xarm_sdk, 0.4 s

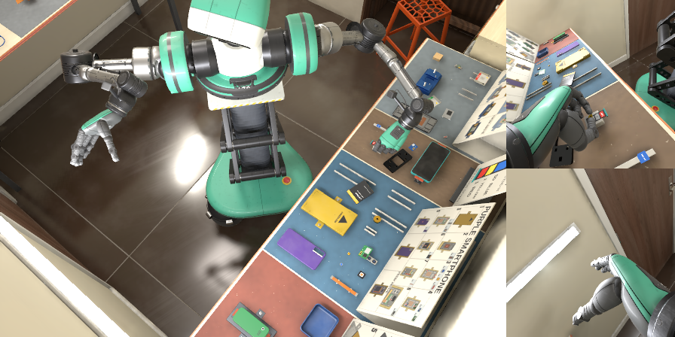R 438 -415 469, 92 -8 -38, -14 -98 -12, 96, tips 15 -12 123, 21 106 124, 4 106 125, -13 107 122, -28 104 102. L 275 455 27, -18 -17 -97, -67 74 -1, 1, tips 17 -34 106, 18 -57 108, 7 -44 67, -10 -41 60, -22 -40 55. Base. Camera 1074 10 1461, -48 -1 -88, 12 99 -8
right.set_servo_cartesian([437.6, -414.9, 468.7, -163.0, -66.5, -23.7])
right.set_gripper_position(850)
right.move_thumb(15.0, -12.0, 123.1)
right.move_index(21.1, 105.7, 124.2)
right.move_middle(4.0, 106.3, 125.3)
right.move_ring(-12.5, 106.7, 121.6)
right.move_little(-28.1, 104.4, 102.2)
left.set_servo_cartesian([274.9, 454.8, 26.8, -179.5, -14.3, -137.8])
left.set_gripper_position(12)
left.move_thumb(17.4, -33.8, 106.5)
left.move_index(18.4, -56.7, 108.5)
left.move_middle(6.8, -43.5, 67.4)
left.move_ring(-10.0, -41.3, 60.1)
left.move_little(-21.5, -40.1, 54.5)
base.move(0.0, 0.0, 0.0)

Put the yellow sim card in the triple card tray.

right.set_servo_cartesian([437.6, -415.0, 468.6, -163.0, -66.5, -23.7])
left.set_servo_cartesian([266.1, 448.0, 23.6, -179.5, -14.3, -137.8])
left.set_gripper_position(3)
left.move_thumb(17.3, -36.0, 105.1)
left.move_index(18.7, -52.9, 106.3)
left.move_middle(6.8, -43.7, 66.9)
left.move_ring(-10.3, -41.5, 59.4)
left.move_little(-21.3, -40.6, 54.0)
